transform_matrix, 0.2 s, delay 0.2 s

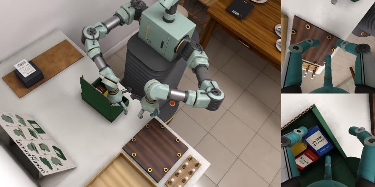R 504 97 65, -2 26 -97, 84 53 13, 107, tips 0 -61 146, 53 31 147, -54 31 147. L 464 264 189, 4 -1 -100, -55 -84 -1, 47, tips 0 31 146, 27 -16 147, -27 -16 147. Base. Camera 1044 561 1489, -43 -26 -86, -68 73 11
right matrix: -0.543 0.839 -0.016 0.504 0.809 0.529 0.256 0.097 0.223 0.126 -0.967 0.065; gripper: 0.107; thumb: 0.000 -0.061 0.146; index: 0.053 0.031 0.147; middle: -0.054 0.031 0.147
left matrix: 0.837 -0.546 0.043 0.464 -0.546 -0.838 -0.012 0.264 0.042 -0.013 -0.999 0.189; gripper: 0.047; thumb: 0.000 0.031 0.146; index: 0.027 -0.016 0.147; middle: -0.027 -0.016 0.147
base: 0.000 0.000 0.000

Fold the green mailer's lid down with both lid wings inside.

right matrix: -0.679 0.734 -0.023 0.451 0.699 0.655 0.289 0.079 0.227 0.180 -0.957 0.133; gripper: 0.074; thumb: 0.000 -0.050 0.146; index: 0.036 0.021 0.147; middle: -0.036 0.021 0.147
left matrix: 0.925 -0.381 -0.006 0.484 -0.379 -0.919 -0.111 0.248 0.037 0.105 -0.994 0.191; thumb: 0.000 0.032 0.146; index: 0.027 -0.016 0.146
